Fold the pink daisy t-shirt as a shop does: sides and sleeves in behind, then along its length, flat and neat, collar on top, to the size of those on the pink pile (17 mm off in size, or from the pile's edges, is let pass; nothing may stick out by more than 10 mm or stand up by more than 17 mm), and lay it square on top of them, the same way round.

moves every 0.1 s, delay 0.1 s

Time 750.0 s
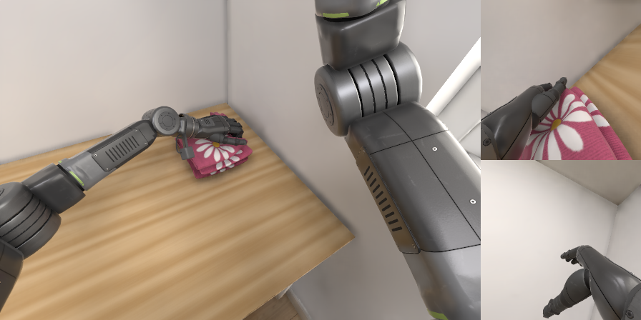C547 R467454345433534566476406524096t515488623i521604625m504606626r487607622l472603603e539530310 L492611369527593525416535458000t565405580i523420605m505418612r487422605l469432591e415574285

L503494501m500499499
L504495501499500499500m500498500
L505495502
L507496502499499499500
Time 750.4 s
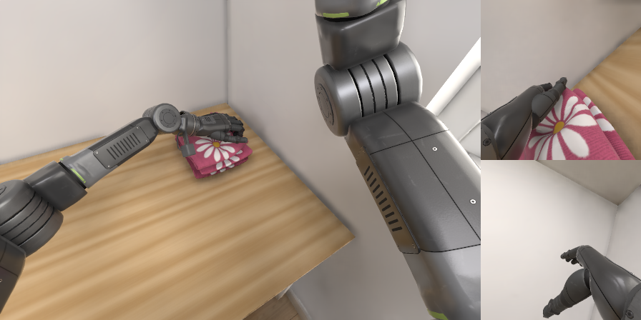C547 R467454345433534566476406524096t515488623i521604625m504606626r487607622l472603603e539530310 L493609370528593524417536458000t565405580i523420605m505417611r487422605l469432591e416573285

L507495503499499499500
L507495503498499499500
L507495503
L507495502498499500500
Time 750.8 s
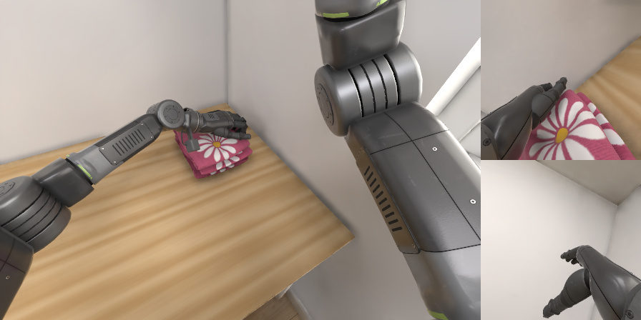C547 R467454345433534566476406524096t515488623i521604625m504606626r487607622l472603603e539530310 L495608372529593523418536456000t565405580i523420605m505416611r487422605l469432591e419572287

L507494502
L507492503498498500500
L508491503498497499500
L507489503498496500500
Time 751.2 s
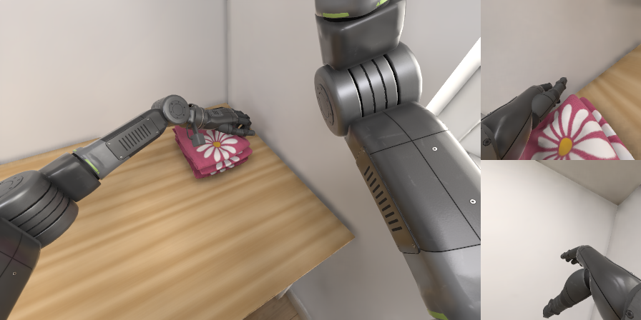C547 R467454345433534566476406524096t515488623i521604625m504606626r487607622l472603603e539530310 L498606373528594521418535454000t565405580i523420605m505416611r487422605l469432591e422571288

L507487503498494500500
L508485503498493501500
L508486503498493501500
L506487502498493501500e504484504
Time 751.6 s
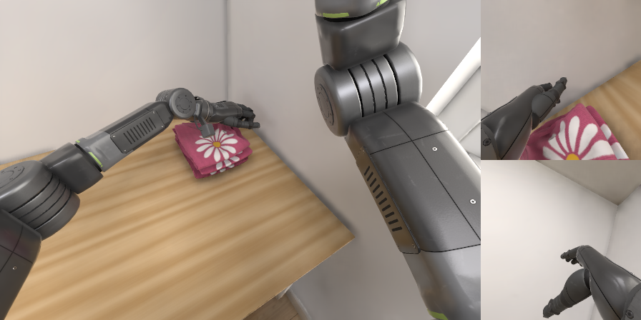C547 R467454345433534566476406524096t515488623i521604625m504606626r487607622l472603603e539530310 L501601375526594520422533447000t565405580i523420605m505416611r487422605l469432591e424567290

L505487502498492500500
L503488501498492500500
L502490499498492501500
L501490499499492501500
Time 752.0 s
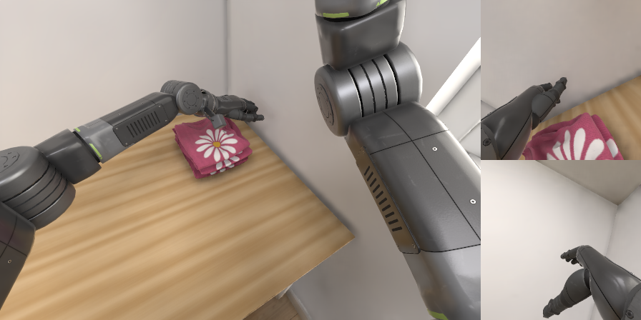C547 R467454345433534566476406524096t515488623i521604625m504606626r487607622l472603603e539530310 L502597376524595520428531438000t565405580i523420605m505416611r487422605l469432591e425561291

L500491499499492501500
L500491500498492501500
L500492500498492501500
L500491501498491501500
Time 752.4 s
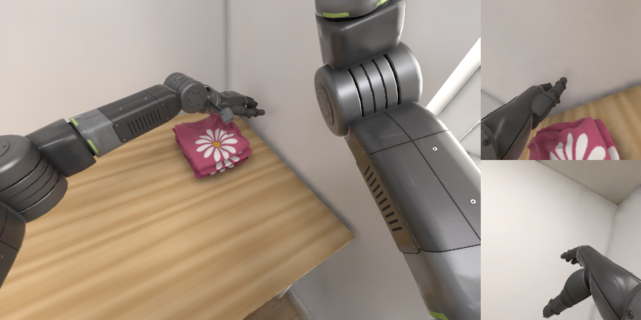C547 R467454345433534566476406524096t515488623i521604625m504606626r487607622l472603603e539530310 L502594376520596520435528430000t565405580i523420605m505416611r487422605l469432591e424556291

L499492501499490501500
L499491502499490501500
L500492501499490501500e505487501
L500492502498490501500e507487501
